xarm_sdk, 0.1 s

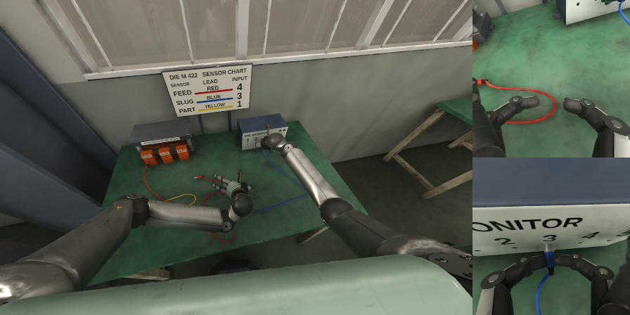R 763 -239 50, 66 -4 -75, 8 -99 13, 7, tips 0 -15 129, 23 103 128, 0 10 131, -23 104 128. L 519 -40 49, 75 3 -66, -13 -97 -20, 32, tips 0 26 129, 23 -102 129, 0 -24 131, -23 -103 129. Base. Camera 132 -8 719, 63 -6 -78, -9 -100 0
right.set_servo_cartesian([762.8, -239.0, 50.4, 170.2, -40.6, 11.2])
right.set_gripper_position(48)
right.move_thumb(0.0, -14.6, 129.5)
right.move_index(23.0, 103.2, 128.0)
right.move_middle(0.0, 10.2, 131.0)
right.move_ring(-23.0, 103.7, 127.8)
left.set_servo_cartesian([519.3, -40.1, 49.3, -163.0, -46.7, -20.4])
left.set_gripper_position(213)
left.move_thumb(0.0, 25.6, 128.9)
left.move_index(23.0, -102.3, 129.3)
left.move_middle(0.0, -23.7, 130.9)
left.move_ring(-23.0, -102.7, 129.0)
base.move(0.0, 0.0, 0.0)

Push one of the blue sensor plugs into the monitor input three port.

right.set_servo_cartesian([761.3, -240.1, 50.5, 170.1, -40.5, 11.2])
right.set_gripper_position(0)
right.move_thumb(0.0, 4.7, 115.2)
right.move_middle(0.0, -17.9, 107.5)
right.move_ring(-23.0, 103.8, 127.7)
left.set_servo_cartesian([518.9, -40.5, 53.6, -162.9, -46.7, -20.4])
left.move_thumb(0.0, 25.3, 128.9)
left.move_index(23.0, -102.2, 129.4)
left.move_middle(0.0, -23.9, 130.9)
left.move_ring(-23.0, -103.1, 128.6)
base.move(0.1, 0.0, 0.0)
